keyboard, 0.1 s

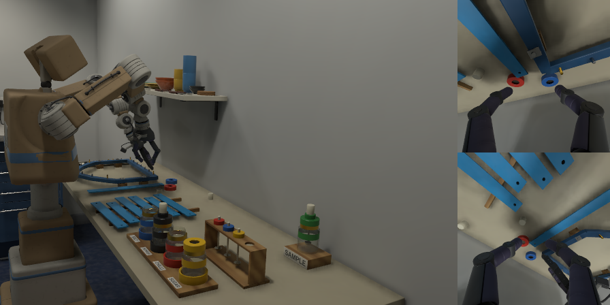R -329 366 1754, 8 96 28, -97 1 26, 38, tips 0 -28 146, 0 27 146. L -341 427 1932, 52 85 7, -13 0 99, 72, tips 0 44 146, 0 -44 147. Base. Camera 527, 1 18 98, 100 -4 0

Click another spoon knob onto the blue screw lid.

R> d9 f17 w2 L> x1
